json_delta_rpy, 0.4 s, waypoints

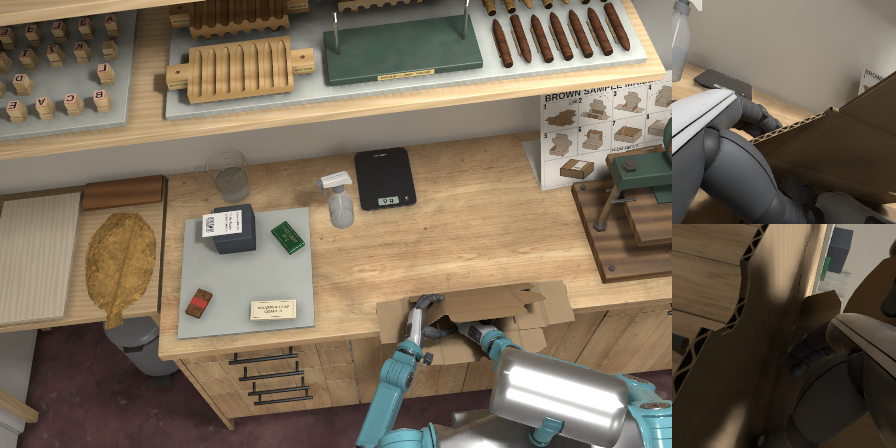R 488 -11 12, 79 -30 -54, 40 91 7, 70, tips 10 4 125, 18 90 126, 4 89 125. L 458 74 84, 32 -89 -33, -94 -28 -17, 70, tips 15 -5 124, 21 -88 125, 4 -91 125. Base. Camera -240 290 1676, 54 2 -84, -8 -99 -8

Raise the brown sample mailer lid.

{"right": {"position": {"x": 0.2, "y": -1.5, "z": -8.9}, "rotation": {"roll": -0.4, "pitch": 0.8, "yaw": 0.7}, "grip": 0.71, "thumb": {"thumb_x": 5.0, "thumb_y": 2.2, "thumb_z": -0.1}, "index": {"index_x": 3.0, "index_y": -1.1, "index_z": 0.0}, "middle": {"middle_x": 0.0, "middle_y": 1.1, "middle_z": 0.0}}, "left": {"position": {"x": -23.7, "y": -0.7, "z": -25.6}, "rotation": {"roll": -0.3, "pitch": -4.0, "yaw": -0.5}, "grip": 0.61, "thumb": {"thumb_x": 0.1, "thumb_y": 0.7, "thumb_z": -0.4}, "index": {"index_x": 0.0, "index_y": -0.7, "index_z": 0.0}, "middle": {"middle_x": -0.7, "middle_y": 6.2, "middle_z": 0.0}}, "base": {"forward": -0.3, "left": 0.0, "turn_left": 0.0}}
